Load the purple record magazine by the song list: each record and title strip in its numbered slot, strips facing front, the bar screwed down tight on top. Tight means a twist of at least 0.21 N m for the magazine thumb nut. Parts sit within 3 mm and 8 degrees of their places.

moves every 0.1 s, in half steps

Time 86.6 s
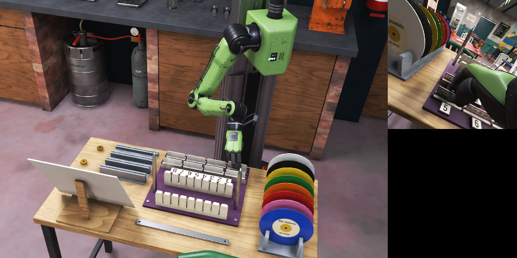C537 R552782565513598483476486404000t515541624i524554625m505552625r490543556e513765655

R500512500
R500508500
R499502502500500500500
hold
R500502500
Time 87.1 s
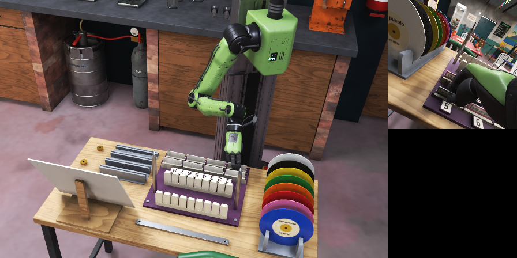C537 R552783565513598483476487404000t515541624i524553625m505553625r490543556e513765656

hold
hold
Rt500510496i499495498m500495498
Rt500502499i500499499m500499499
Rt500499500i500501500m500501500
Rt500498500i500503500m500503500
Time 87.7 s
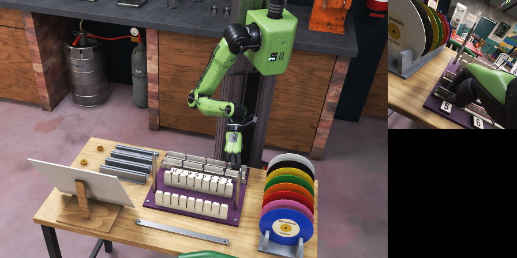C537 R552783565513598483476487404000t515540624i524554625m505553625r490543556e513765656

Rt500497500i500504500m500504500
Rt500495500i500506500m500505500r500500501
Rt500495500m500504500r500499505
Rm501503500r500497506
Rr500497507
